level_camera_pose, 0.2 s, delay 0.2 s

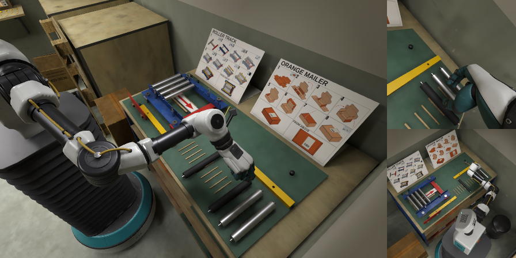R 117 615 367, 1 100 -1, 78 -2 -62, 34, tips 15 22 124, 24 71 126, 6 71 126, -10 40 66, -22 39 59. Base. Camera 757, -5 73 68, 100 6 0
R529654342501600499578498438034t500500500i500500500m500500500r500500500l500500500 B500500500

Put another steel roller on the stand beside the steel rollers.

R533654324500600500558500419034i500501500m500501500l501500500
